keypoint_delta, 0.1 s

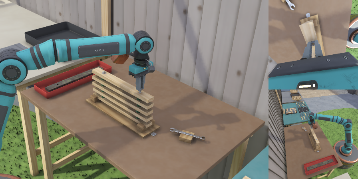R 52 824 1407, -1 100 0, -73 -1 -68, 12. Camera 1052, 2 51 86, 100 -3 0

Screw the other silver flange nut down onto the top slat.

R501501508496500498503500505
